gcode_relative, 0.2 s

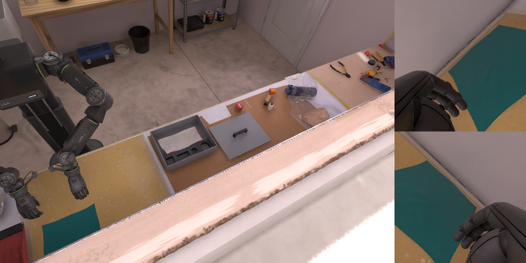R 598 -89 120, 2 4 -100, 100 3 2, 33, tips 13 17 104, 18 62 105, 3 62 105, -11 63 102, -24 63 92. L 604 87 120, 1 -4 -100, -100 8 -2, 33, tips 13 -17 104, 18 -62 106, 3 -62 105, -11 -62 102, -23 -64 92. Base. Camera 1178 324 1248, -46 32 -83, 48 87 7

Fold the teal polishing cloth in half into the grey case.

T1 G91 G1 X4.1 Y-1.1 Z-3.7 A0.0 B0.0 C0.0 S32.9
T2 G91 G1 X4.2 Y-1.1 Z-3.7 A0.0 B0.0 C0.0 S33.0
